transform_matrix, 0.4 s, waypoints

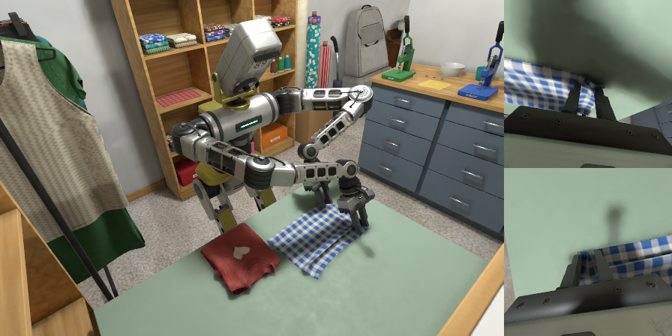R 536 132 798, 46 0 -89, 1 -100 0, 27. L 382 132 798, 49 1 -87, -1 100 0, 26. Base. Camera 871 -527 1523, -68 47 -57, 60 79 -7
right matrix: 0.889 0.009 0.457 0.536 0.008 -1.000 0.003 0.132 0.457 0.001 -0.889 0.798; gripper: 0.027
left matrix: -0.869 -0.010 0.495 0.382 -0.007 1.000 0.008 0.132 -0.495 0.004 -0.869 0.798; gripper: 0.026
base: 0.000 0.000 0.000

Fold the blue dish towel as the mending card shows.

right matrix: 0.889 0.010 0.457 0.537 0.009 -1.000 0.003 0.129 0.457 0.002 -0.889 0.794; gripper: 0.018
left matrix: -0.876 -0.010 0.482 0.381 -0.010 1.000 0.003 0.129 -0.482 -0.003 -0.876 0.794; gripper: 0.018
